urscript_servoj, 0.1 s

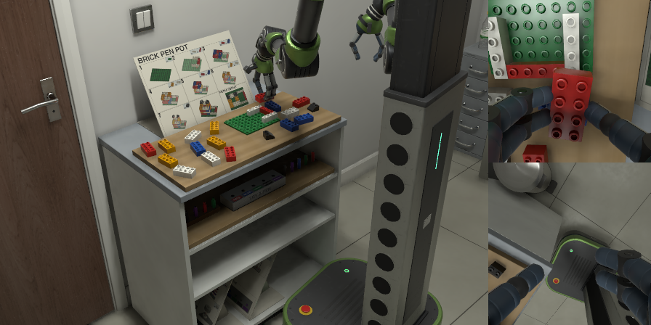R joints 56 -17 131 42 -106 109, 286 -396 205, 0 0 -100, -87 -50 0, 46, tips 0 -32 145, 12 31 147, -12 31 147. L joints -39 22 67 -17 -55 -151, 539 -119 86, -6 1 -100, 96 -26 -6, 25, tips 0 21 144, 12 -21 147, -12 -22 146. Torso joints 772. Base. Camera -683 1331 930, 58 -63 -51, -75 -66 -3
servoj([0.9697, -0.2970, 2.2867, 0.7272, -1.8427, 1.9051]) # right
rq_move(162) # right
set_thumb([0.000, -0.032, 0.145]) # right
set_index([0.012, 0.031, 0.147]) # right
set_middle([-0.012, 0.031, 0.147]) # right
servoj([-0.6772, 0.3788, 1.1678, -0.2960, -0.9653, -2.6270]) # left
rq_move(205) # left
set_thumb([0.000, 0.021, 0.144]) # left
set_index([0.012, -0.021, 0.147]) # left
set_middle([-0.012, -0.022, 0.146]) # left
set_torso([0.772])
set_base([0.000, 0.000, 0.0000])

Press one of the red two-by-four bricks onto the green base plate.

servoj([0.9705, -0.2959, 2.2852, 0.7269, -1.8429, 1.9042]) # right
set_index([0.012, 0.032, 0.146]) # right
set_middle([-0.012, 0.032, 0.146]) # right
servoj([-0.5491, 0.2804, 1.3099, -0.2727, -1.0254, -2.6769]) # left
rq_move(235) # left
set_thumb([0.000, -0.009, 0.129]) # left
set_index([0.012, 0.007, 0.135]) # left
set_middle([-0.012, 0.004, 0.135]) # left
set_base([0.000, 0.000, 0.0004])
